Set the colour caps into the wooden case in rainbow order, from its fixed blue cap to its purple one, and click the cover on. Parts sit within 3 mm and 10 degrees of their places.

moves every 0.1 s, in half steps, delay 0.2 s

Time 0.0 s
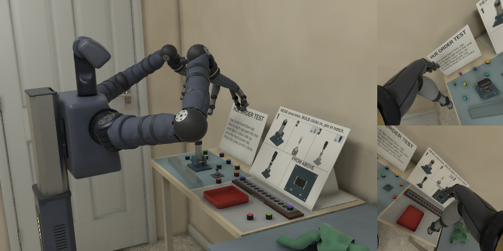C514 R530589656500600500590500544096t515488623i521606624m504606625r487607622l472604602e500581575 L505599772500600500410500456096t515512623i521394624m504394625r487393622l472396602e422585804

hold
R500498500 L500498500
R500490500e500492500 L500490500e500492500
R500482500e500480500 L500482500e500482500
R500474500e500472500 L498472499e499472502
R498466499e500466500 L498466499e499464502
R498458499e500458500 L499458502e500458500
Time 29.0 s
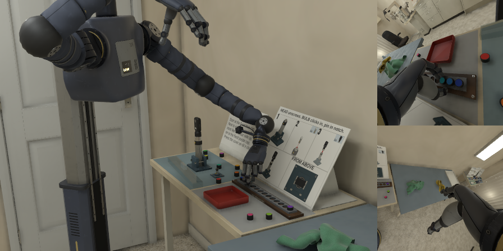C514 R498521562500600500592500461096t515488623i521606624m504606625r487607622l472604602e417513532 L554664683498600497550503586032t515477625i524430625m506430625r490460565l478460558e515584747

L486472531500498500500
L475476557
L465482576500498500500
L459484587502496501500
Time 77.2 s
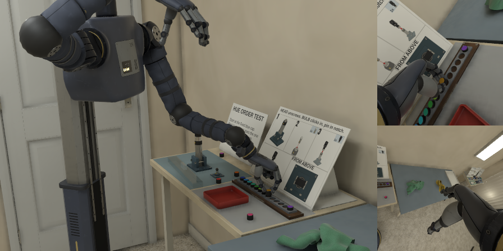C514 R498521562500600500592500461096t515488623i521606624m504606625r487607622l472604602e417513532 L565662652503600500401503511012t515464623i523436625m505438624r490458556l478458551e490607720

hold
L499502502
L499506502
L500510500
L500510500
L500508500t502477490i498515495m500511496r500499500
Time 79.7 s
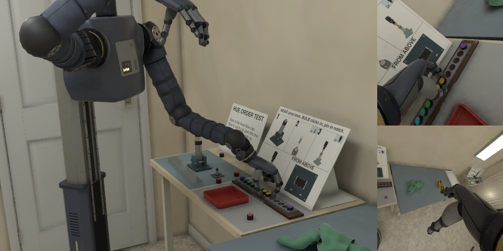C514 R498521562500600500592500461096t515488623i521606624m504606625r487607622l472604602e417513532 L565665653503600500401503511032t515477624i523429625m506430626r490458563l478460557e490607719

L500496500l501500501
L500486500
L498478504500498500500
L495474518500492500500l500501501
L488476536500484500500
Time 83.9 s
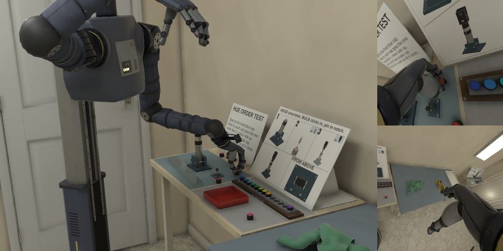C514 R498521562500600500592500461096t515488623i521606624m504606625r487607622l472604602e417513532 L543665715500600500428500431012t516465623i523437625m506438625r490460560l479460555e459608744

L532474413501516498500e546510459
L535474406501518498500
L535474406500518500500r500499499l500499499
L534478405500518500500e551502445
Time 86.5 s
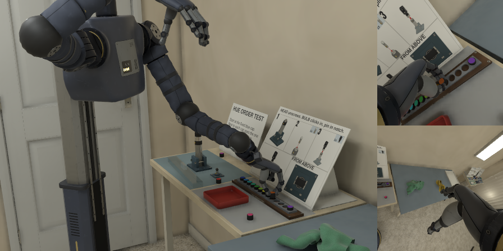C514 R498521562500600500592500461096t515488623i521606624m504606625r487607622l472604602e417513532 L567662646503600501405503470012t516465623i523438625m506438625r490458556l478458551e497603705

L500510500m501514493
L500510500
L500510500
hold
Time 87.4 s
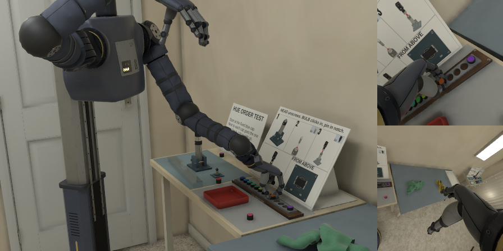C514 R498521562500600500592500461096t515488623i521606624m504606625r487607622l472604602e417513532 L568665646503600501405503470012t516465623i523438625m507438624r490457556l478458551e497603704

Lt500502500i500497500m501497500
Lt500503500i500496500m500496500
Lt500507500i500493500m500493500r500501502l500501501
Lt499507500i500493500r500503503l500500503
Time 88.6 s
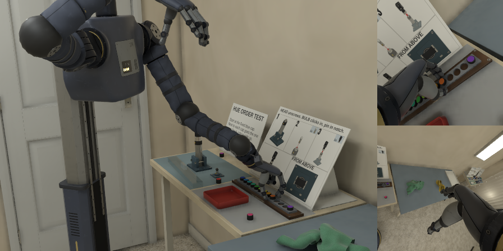C514 R498521562500600500592500461096t515488623i521606624m504606625r487607622l472604602e417513532 L568665646503600501405503470032t515477625i523430625m507429626r490460563l479461558e497603704

L499482502r500500502
L493476510
L483472520502500501500
L466474539
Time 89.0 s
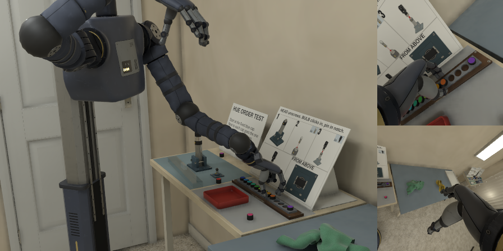C514 R498521562500600500592500461096t515488623i521606624m504606625r487607622l472604602e417513532 L568663646503600501405503470032t515477625i523430625m507429626r490460565l478461560e497603705

L448480561499502502500e468518578
L438484576499504502500e462516595
L434484580e456510594
L432488579499502502500e453504591
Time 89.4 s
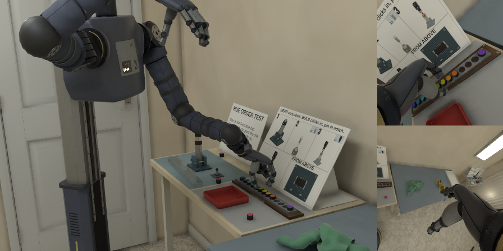C514 R498522562500600500592500461096t515488623i521606624m504606625r487607622l472604602e417513532 L559657656503600501404503471032t515477625i523429625m507429626r490460566l478461560e492606716

L433494578501504503500
L434500579501504503500
L434508579
L434512580499502502500
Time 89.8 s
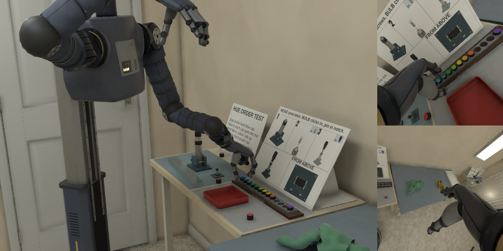C514 R498521562500600500592500461096t515488623i521606624m504606625r487607622l472604602e417513532 L546655672502600500404502473032t515477625i523429625m507429626r490460566l478461560e482607736

L434512579e455466587
L441514571501502503500
L450518557501504503500
L466518539
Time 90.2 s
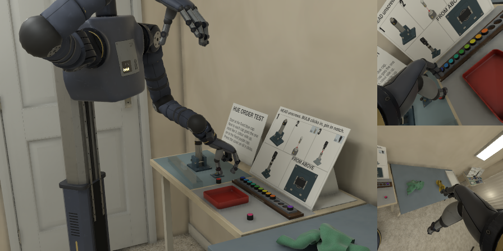C514 R497521562500600500592500462096t515488623i521606624m504606625r487607622l472604602e417513532 L530657691501600500403501475032t515477625i523429625m507429626r490460566l478461560e471602756

L482518522
L493514510
hold
hold
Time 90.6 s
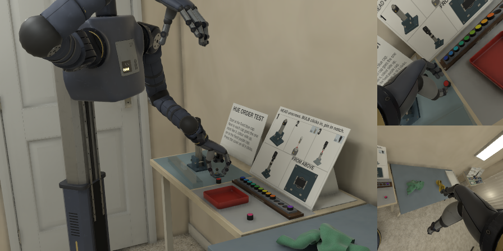C514 R497521562500600500592500461096t515488623i521606624m504606625r487607622l472604602e417513532 L524660699500600500403500476032t515477625i523429625m507429626r490460566l478461560e466596765

hold
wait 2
L500510500
L501518498t500497500i500503500m500503500
L501522498t501492499m500504499l501500499
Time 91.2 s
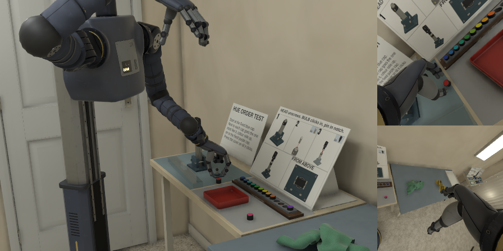C514 R498521562500600500592500461096t515488623i521606624m504606625r487607622l472604602e417513532 L524661699500600500403500476032t515477625i523429625m507429626r490460566l478461560e466596765

L500524500t500496500m500504500l501500500
L500520500t500495499i500502500m500503499
L500514500t501487497i500507499m499507498r500500498l500500498
L500506500t500498500i500501500m500502500r500499500l500500499
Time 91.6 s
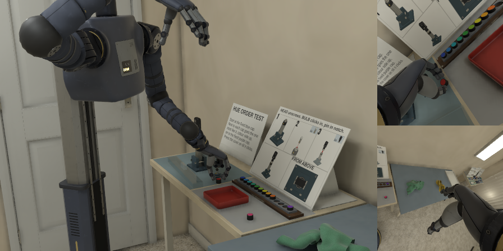C514 R498521562500600500592500461096t515488623i521606624m504606625r487607622l472604602e417513532 L524666699500600500403500476024t516471624i523432625m507433625r490460566l479461560e465597764

Lt500492498i500503499m500504499r500500498l500500498
Lt499500500i500501500m500500501r500500501l500500501
Lt501488496i499507498m500505498r500500499l500500499
Lt502478491i498512496m499511495r500500497l500500498
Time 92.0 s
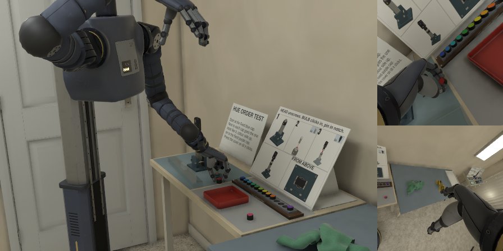C514 R498521562500600500592500461096t515488623i521606624m504606625r487607622l472604602e417513532 L524668699500600500403500476016t516467624i523435625m506437625r490460565l479461558e465598763

Lt503474489i498514496m499513494l501500497
L500498500i498514496r500500497
L500486500r500500497l501499498
L502474496i498515495l501499498e510494507
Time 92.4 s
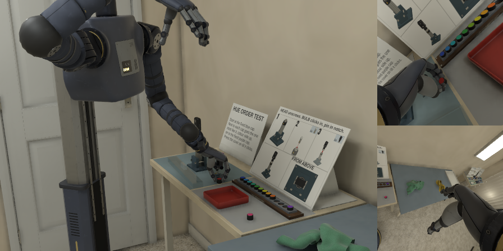C514 R498521562500600500592500461096t515488623i521606624m504606625r487607622l472604602e417513532 L524668699500600500403500476012t516464623i523436625m505438624r490460562l479461556e465598763

L515464481r500500497l500500498
L532462460l500500498
L549466440500502500500
L559474425501502498500r500499498l500499498
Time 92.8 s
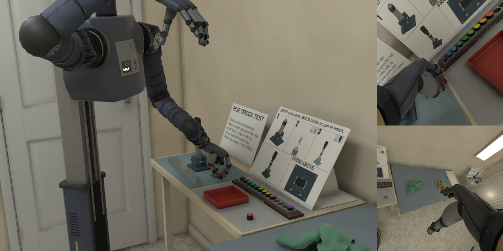C514 R497521563500600500592500461096t515488623i521606624m504606625r487607622l472604602e417513532 L526662696500600500403500476012t516464623i523436625m505438624r490460559l479460553e467598763

L564478420
L564478420e555524420
L564482420501502498500r499499499l500499499e558516419
L564488420e554510418
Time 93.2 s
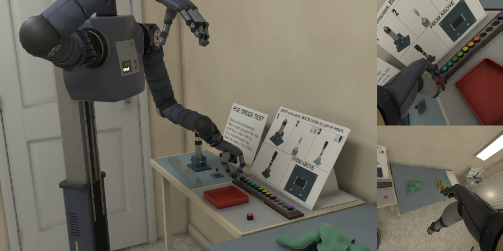C514 R498521562500600500592500461096t515488623i521606624m504606625r487607622l472604602e417513532 L539656680501600501403501477012t516464623i523436625m505438624r490459557l478459551e475604748

L565496419499502497500e550504416
L565502419r500498500e547496414
L565504419499502497500e545490413
L564502420e545484413
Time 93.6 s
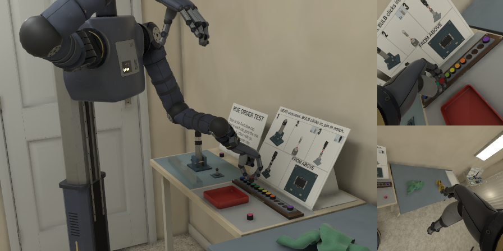C514 R498521562500600500592500461096t515488623i521606624m504606625r487607622l472604602e417513532 L553654662502600501402502478012t516464623i523436625m505438624r490458556l478458551e487607730

L558502427e541480420
L551506436499502497500
L534520457
L516532477
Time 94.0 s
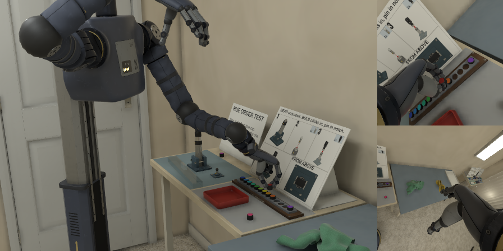C514 R498521562500600500592500461096t515488623i521606624m504606625r487607622l472604602e417513532 L565655647503600501402503479012t516464623i523436625m505438624r490457556l478458551e497603711

L506532492
L502524501
L499512502
hold
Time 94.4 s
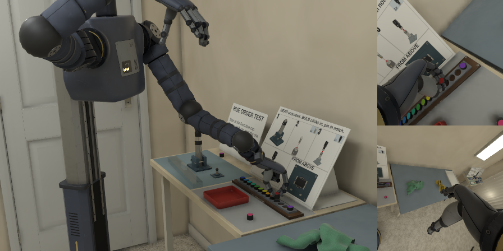C514 R498521562500600500592500461096t515488623i521606624m504606625r487607622l472604602e417513532 L570661640503600501402504480012t516464623i523436625m505438624r490457556l478458551e500601702

L500500500
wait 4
L500502500
L500506500
L498508499
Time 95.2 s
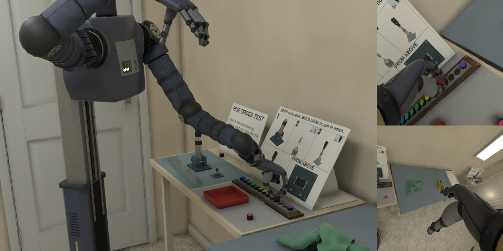C514 R498521562500600500592500461096t515488623i521606624m504606625r487607622l472604602e417513532 L570662640504600501402504480012t516464623i523436625m505438624r490457556l478458551e499601702

L500508500
L499510502
L500510500
hold
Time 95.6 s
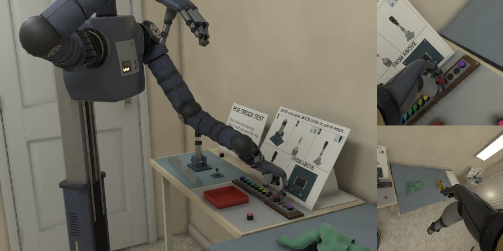C514 R498521562500600500592500461096t515488623i521606624m504606625r487607622l472604602e417513532 L570664640504600501402504480012t516464623i523436625m505438624r490457556l478458551e499601701

L500502500
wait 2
Lt501488496i499508498m500506498
Lt500501500i500501500m500501500
Lt500501500i500499500m500499500
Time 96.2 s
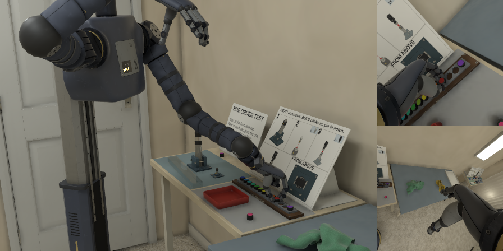C514 R498521562500600500592500461096t515488623i521606624m504606625r487607622l472604602e417513532 L570665640504600501402504480012t516464623i523436625m505438624r490457556l478458551e499601701

Lt500502500i500497500m500497500
Lt500502500i500496500m500496500
Lt500508500i500493500m500493500r500501502l500501501
Lt500508500i500492500r500502505l501502505
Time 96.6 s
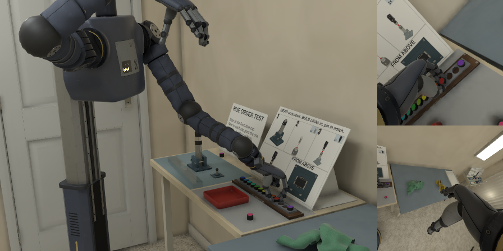C514 R498521562500600500592500461096t515488623i521606624m504606625r487607622l472604602e417513532 L570665640504600501402504480016t515467623i524435625m505437624r490457556l478458551e499601701

L502500501t500507501i500493500m501497501r500501504l500501504
Li500495500m501499501r500503504l501502504
L500498500i500502501r500502504l500501504
Li500504500l501501504
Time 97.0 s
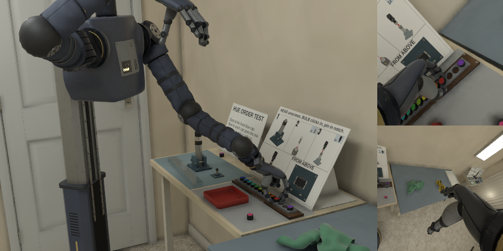C514 R498521562500600500592500461096t515488623i521606624m504606625r487607622l472604602e417513532 L570665640504600501402504480030t515474623i523428625m505430624r490458560l478460554e499601701

Li500504500r500500502
L500498500r500500502
hold
L500494500r500499501
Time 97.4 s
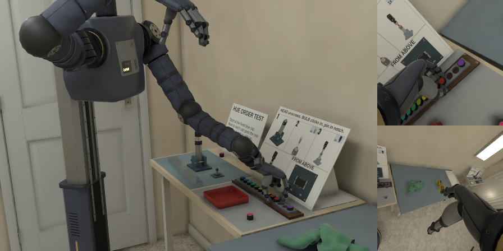C514 R498521562500600500592500461096t515488623i521606624m504606625r487607622l472604602e417513532 L570665640504600501402504480032t515476624i523429625m506430625r490460565l479461559e499601701

L500484500
L495478497500502500500
L488474489500508500500
L473476475501516503500
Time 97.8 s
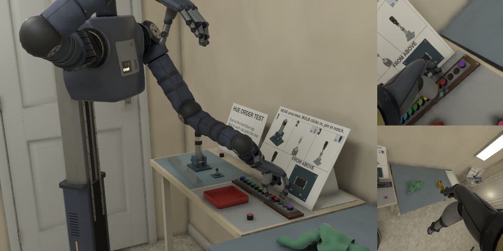C514 R498521562500600500592500461096t515488623i521606624m504606625r487607622l472604602e417513532 L570663640504600501402504480032t515476624i523429625m506430625r490460566l479461559e499601701

L458480460501524503500
L447484450499528502500e491506504
L441490445499532502500
L441496445501532503500
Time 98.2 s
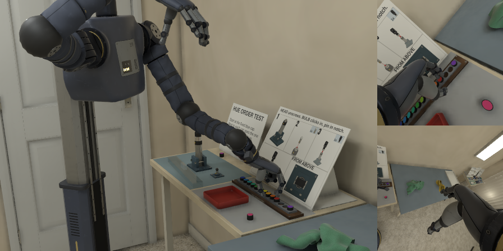C514 R498521562500600500592500461096t515488623i521606624m504606625r487607622l472604602e417513532 L563658633503600500400503494032t515476624i523429625m506430625r490460566l479461559e498602703

L443504445501532503500
L449510451498528504500
L459514458499524502500
L471514469499516502500
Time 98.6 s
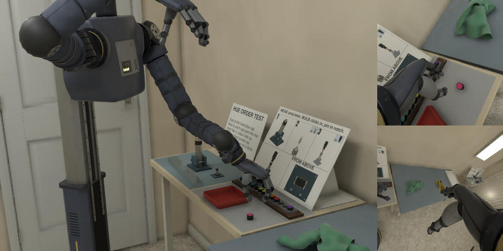C514 R498521562500600500592500461096t515488623i521606624m504606625r487607622l472604602e417513532 L550658621501600500402501518032t515476624i523429625m506430625r490460566l479461559e495603701

L483516485499508502500
L496512495
L500506500
L500500500500500500500
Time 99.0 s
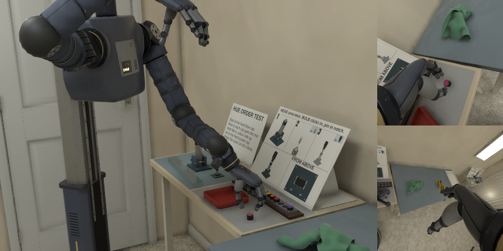C514 R498521562500600500592500461096t515488623i521606624m504606625r487607622l472604602e417513532 L544661616500600500404500527032t515476624i523429625m506430625r490460566l479461559e493604699

L500500500
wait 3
L500508500
L500516500t500497500i500503500m500503500
L500522500t500493499m500503499
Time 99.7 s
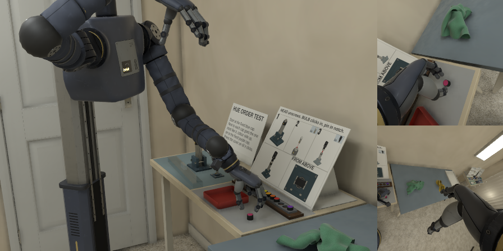C514 R498521562500600500592500461096t515488623i521606624m504606625r487607622l472604602e417513532 L544662616500600500404500528032t515476624i523429625m506430625r490460566l479461559e493604699

L500524500t500498500m500503500
L500520500t500496499i500502499m500503499
L500514500t501487496i499507498m500507498r500500498l500499498
Lt500498500i500501500m500501500r499500500l500499500
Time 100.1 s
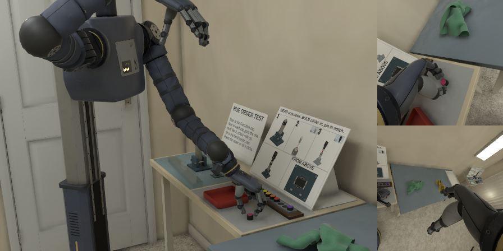C514 R498521562500600500592500461096t515488623i521606624m504606625r487607622l472604602e417513532 L544666616500600500404500528025t515472624i523432625m506433625r490460566l479461559e493604698

Lt501490498i500505500m500504499r500500498l500500499
Lt501483495i499509498m500508497r500500497l500500498
Lt502477491i498512496m499512495
L501498503r500500497l501499498
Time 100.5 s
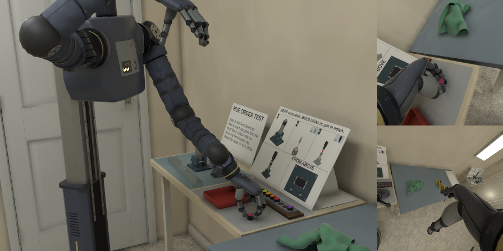C514 R498521562500600500592500461096t515488623i521606624m504606625r487607622l472604602e417513532 L544668616500600500404500528017t516468623i523435625m506436624r490460565l479461558e492603697

L501488503t502476490i498514496m499514495r500500497l501499498
L503478504t502477490i499514495l501499498e511498510
L516470513i499515495r500499497l500500498
L535464525i498514495l500500498
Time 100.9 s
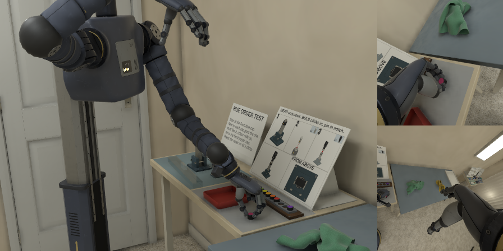C514 R498521562500600500592500461096t515488623i521606624m504606625r487607622l472604602e417513532 L544667616500600500404500528012t516464623i523437625m505437624r490460561l479460556e492604698

L554466539499498497500
L570472548499496497500t502476490r500499498l500499498
L579480552499494497500
L577488551499494497500
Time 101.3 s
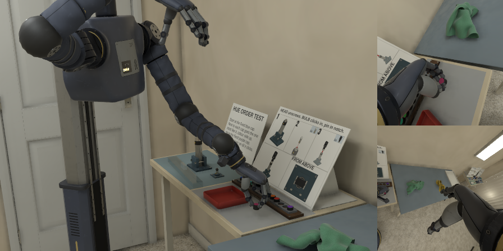C514 R497521562500600500592500461096t515488623i521606624m504606625r487607622l472604602e417513532 L551660621501600500404501527011t516464623i524437625m505439624r490459558l479460553e497603703

L565494545499494497500m501512494r499499499l500499499
L552496534
L532512521501496498500
L515526510
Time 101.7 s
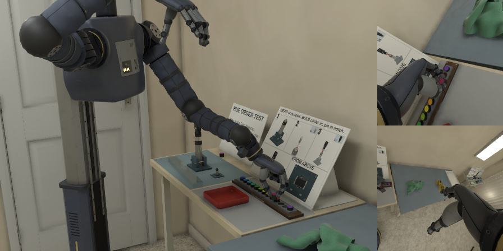C514 R498521562500600500592500461096t515488623i521606624m504606625r487607622l472604602e417513532 L566657630503600499403503523011t516464623i524437625m505439624r490458557l478459551e503600708

L505526503e504496497
L502520501
L499512502
hold
